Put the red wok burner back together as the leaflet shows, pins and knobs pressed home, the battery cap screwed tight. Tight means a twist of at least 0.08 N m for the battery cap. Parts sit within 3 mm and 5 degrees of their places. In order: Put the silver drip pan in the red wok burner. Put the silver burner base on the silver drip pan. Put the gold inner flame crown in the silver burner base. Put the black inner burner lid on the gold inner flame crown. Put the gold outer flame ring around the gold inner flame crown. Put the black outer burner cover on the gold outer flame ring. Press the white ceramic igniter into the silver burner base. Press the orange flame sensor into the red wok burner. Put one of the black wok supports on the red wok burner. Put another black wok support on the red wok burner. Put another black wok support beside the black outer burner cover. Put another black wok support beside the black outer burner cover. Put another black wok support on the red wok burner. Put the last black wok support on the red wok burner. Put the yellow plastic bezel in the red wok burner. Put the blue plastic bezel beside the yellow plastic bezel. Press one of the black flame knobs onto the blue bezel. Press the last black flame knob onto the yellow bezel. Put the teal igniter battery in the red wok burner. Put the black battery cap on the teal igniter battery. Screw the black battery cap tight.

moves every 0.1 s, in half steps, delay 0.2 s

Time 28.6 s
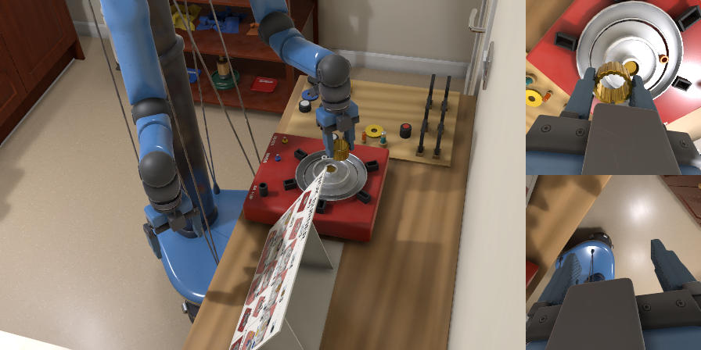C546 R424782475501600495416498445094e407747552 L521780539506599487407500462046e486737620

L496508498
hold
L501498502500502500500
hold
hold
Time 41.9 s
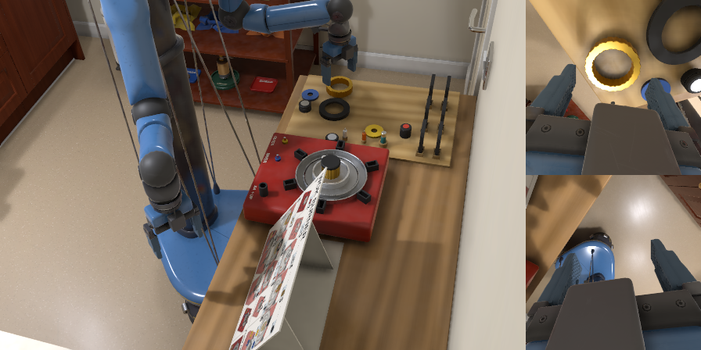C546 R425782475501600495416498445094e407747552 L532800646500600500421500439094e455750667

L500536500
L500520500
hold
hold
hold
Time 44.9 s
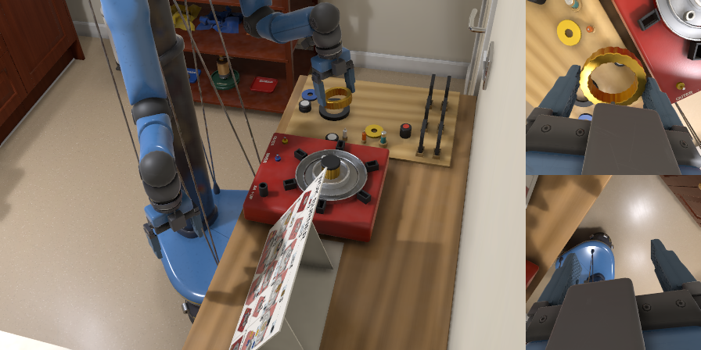C546 R425782475501600495416498445094e407747552 L524773584511598486413503452083e475749650

L479498373513510510500
L481500374516508510500
L483508390513508507500
L487526418505506503500
L491534451500504500500
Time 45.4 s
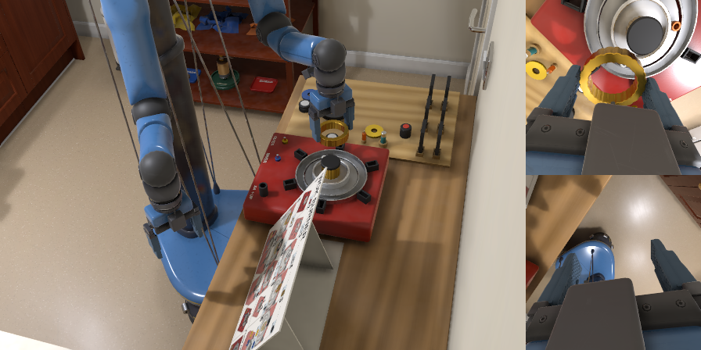C546 R425782475501600495416498445094e407747552 L519774549502600498409501460083e486737620

L496518480
hold
hold
hold
L502508499501500502500
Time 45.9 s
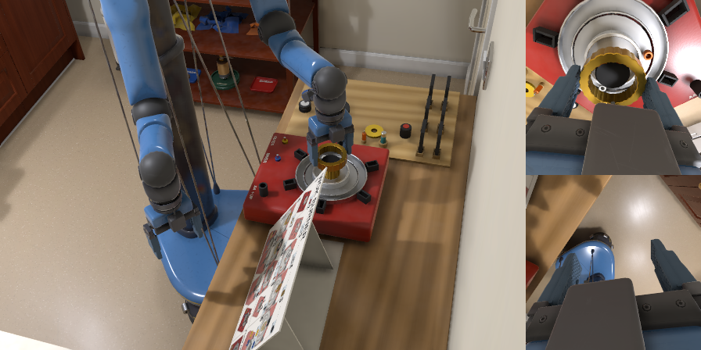C546 R425782475501600495416498445094e407747552 L516779537501600500407501463083e487730610

L502520499
L500526500
L500526500
L500526503
L500526503
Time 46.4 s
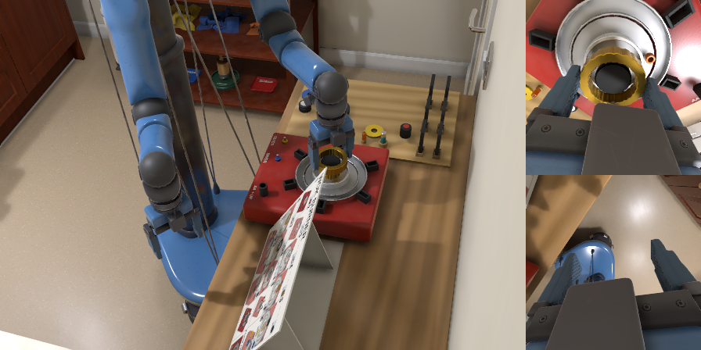C546 R425782475501600495416498445094e407747552 L517783536500600501407500463083e487730610

L500526500
L500524500
L500514500
hold
hold
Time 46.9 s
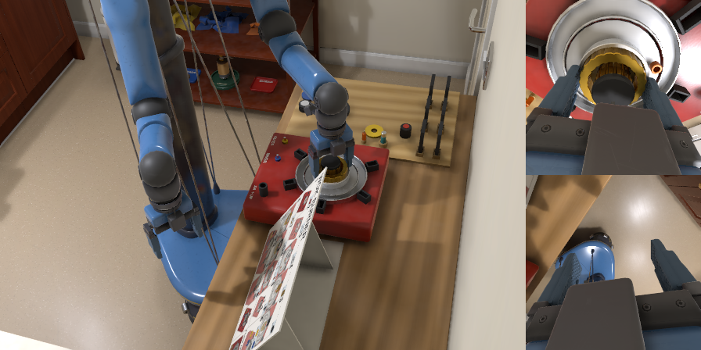C546 R425782475501600495416498445094e407747552 L517791537500600501407500463083e487730610

L498504501500500500511
hold
hold
hold
hold
hold
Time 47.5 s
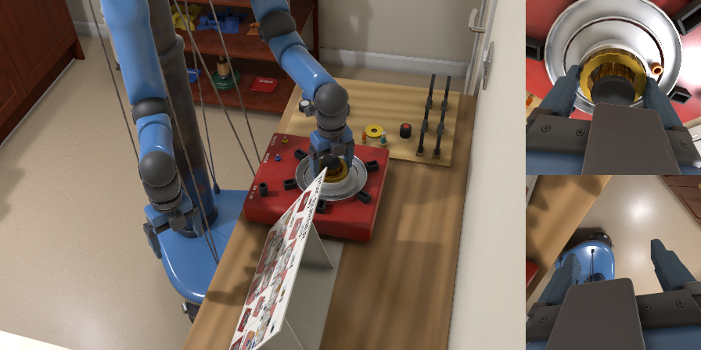C546 R425782475501600495416498445094e407747552 L517791537500600501407500463086e487730610

L500480503
L502446509500498500500
L502432537500492500500
L503448583500484500500
L503474616497480500500
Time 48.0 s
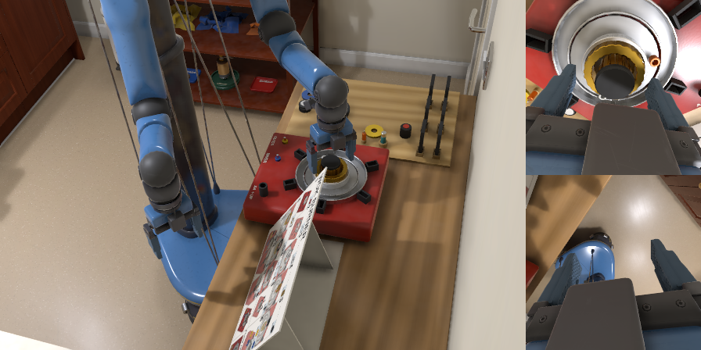C546 R425782475501600495416498445094e407747552 L517784538500600500408500462094e487731611

L504490628492478496500
L505500630491476495500
L505508627493476495500
L504520626497476497500
L502532627504476502500
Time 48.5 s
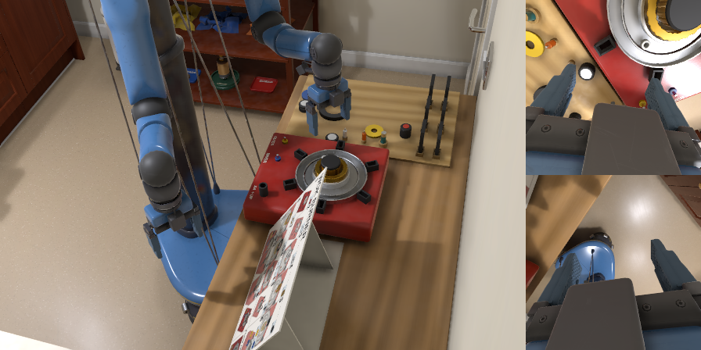C546 R425782475501600495416498445094e407747552 L518779570503600494417499444094e481745636

L503542624508478507500
L501550622511478507500
L503554621509478505500
L503556621505480503500
L502554604501482502500
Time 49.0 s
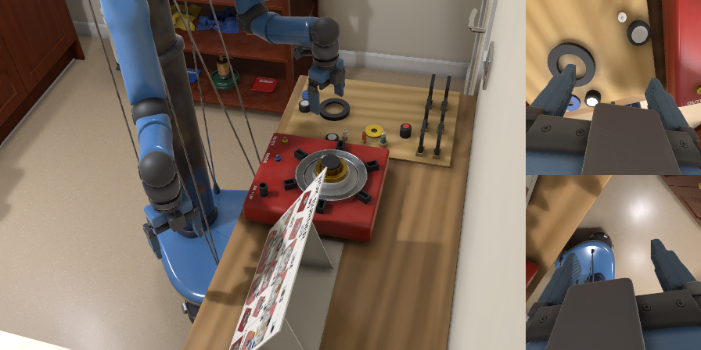C546 R425782475501600495416498445094e407747552 L519789603501600499431500428094e469751660

L500554580502484499500
L502542550502490499500
L501520520
L500504503
hold
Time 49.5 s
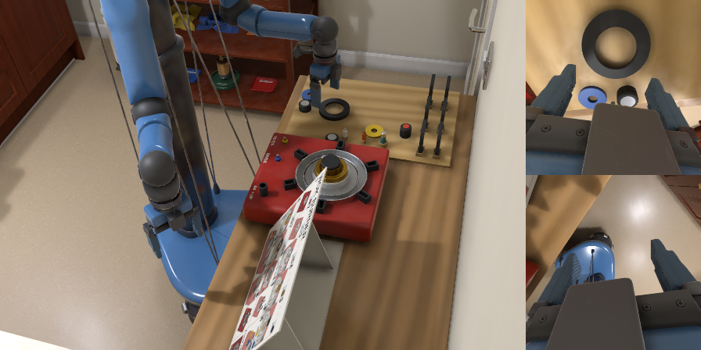C546 R424781475501600495416498445094e407747552 L519802624500600500441500419094e456750672

hold
L501528502
L503552500
L509548495
L515532490
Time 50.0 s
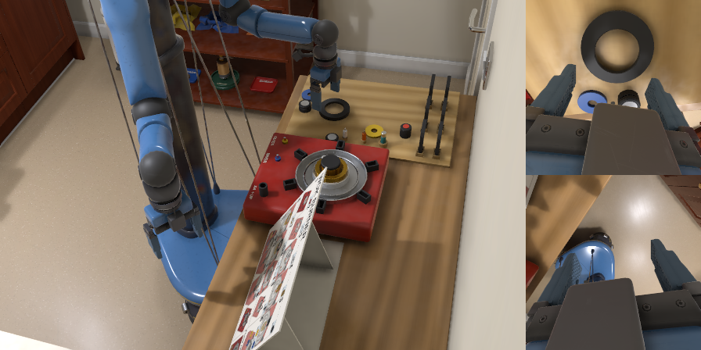C546 R425782475501600495416498445094e407747552 L520806625500600500441500419094e455750672

L511516491
hold
hold
hold
hold
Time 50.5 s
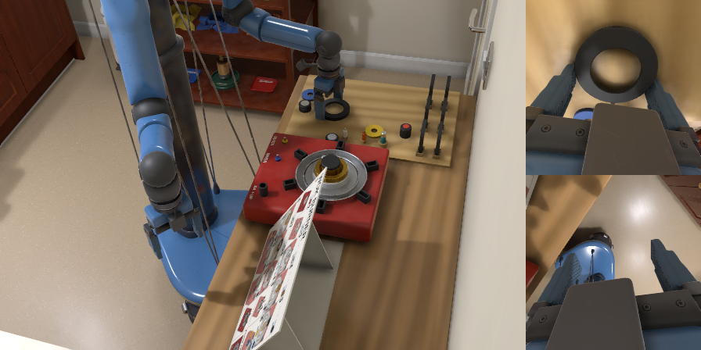C546 R425782475501600495416498445094e407747552 L522813623500600500441500419094e457750670

hold
L500500500500500500494
hold
hold
hold
hold
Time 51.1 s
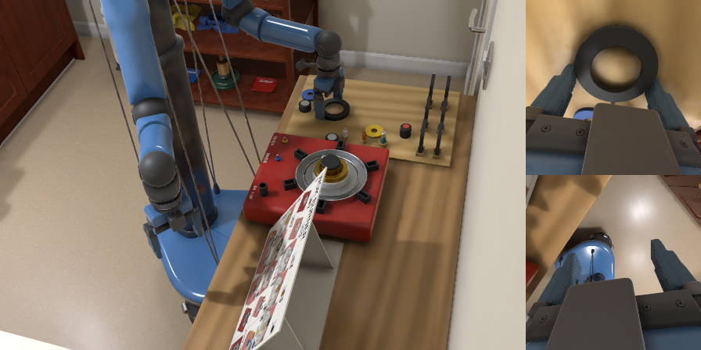C546 R425782475501600495416498445094e407747552 L522812623500600500441500419094e457750670

hold
L500486490500502500494
L499464470500506500500
L496446441500512500500
L493436415500516500500
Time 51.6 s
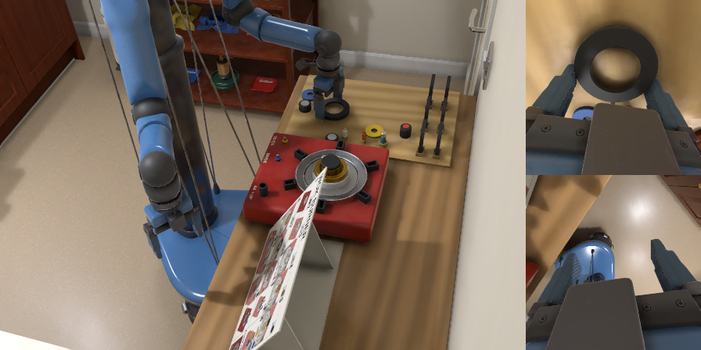C546 R425782475501600495416498445094e407747552 L522810622500600500440500420092e458750670

L491434399500520500500
L491436394500520500500
L493438395497520500500
L493436395496520498500
L493436395495520497500
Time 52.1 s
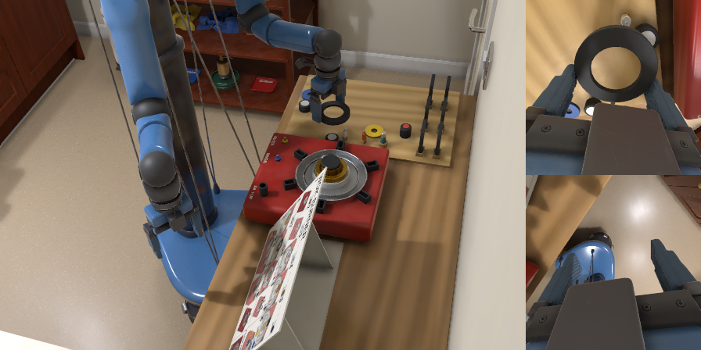C546 R425782475501600495416498445094e407747552 L520794597500600501428501431092e469751660

L491438394491522495500
L492446391491522495500
L491456387495522497500
L489470385501522502500
L489486385509522505500
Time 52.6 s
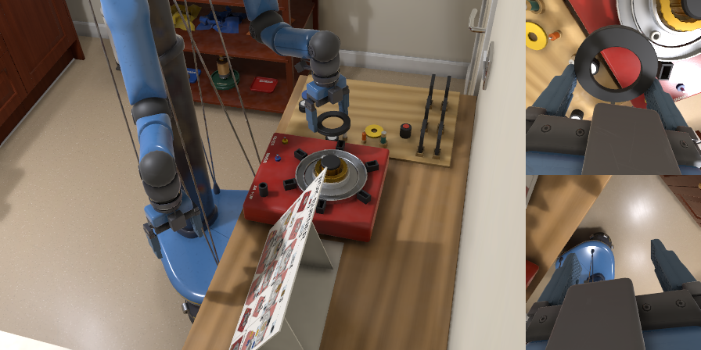C546 R425782475501600495416498445094e407747552 L517778567503600495415500447092e479746640

L492506401509520505500
L493530431504514502500
L497536464500508500500
L500518490
hold
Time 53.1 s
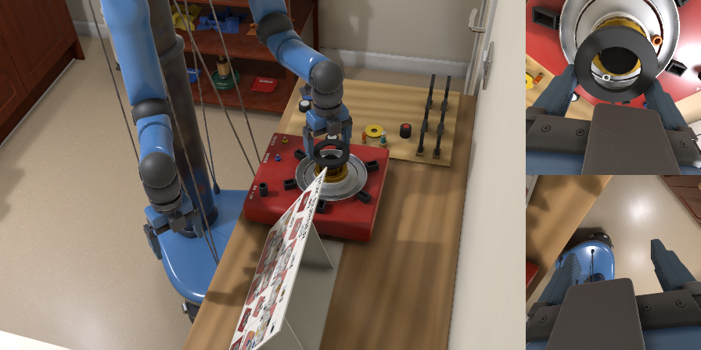C546 R425782475501600495416498445094e407747552 L515780542500600502407501462092e485734615

hold
hold
L500514500
L500530500497500500500
L498538501
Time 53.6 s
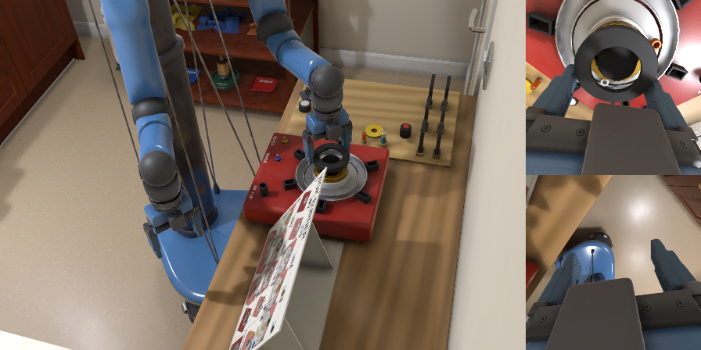C546 R425782475501600495416498445094e407747552 L515782542500600501407500463092e485734615

L500534503
L500520503
hold
hold
hold
